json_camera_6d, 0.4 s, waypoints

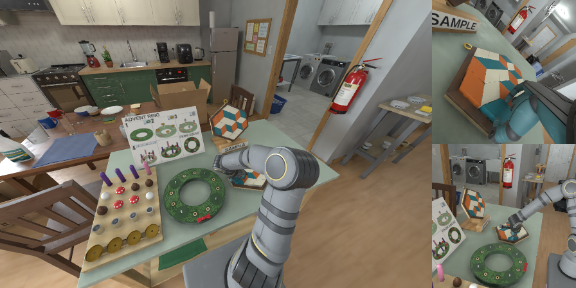R 116 189 757, -1 75 66, 93 -23 27, 21, tips 14 16 91, 14 61 91, 6 37 55. Base. Camera 1450, 0 -78 -63
{"arm": {"position": [0.116, 0.189, 0.757], "rotation": [-0.355, -0.619, 0.700, 0.935, -0.229, 0.271], "gripper": 0.021, "thumb": [0.014, 0.016, 0.091], "index": [0.014, 0.061, 0.091], "middle": [0.006, 0.037, 0.055]}, "base": [0.000, 0.000, 0.000]}

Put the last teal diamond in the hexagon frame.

{"arm": {"position": [0.116, 0.189, 0.756], "rotation": [-0.355, -0.619, 0.701, 0.935, -0.229, 0.271], "gripper": 0.024, "thumb": [0.014, 0.013, 0.091], "index": [0.014, 0.064, 0.092], "middle": [0.006, 0.037, 0.056]}, "base": [0.000, 0.000, 0.000]}
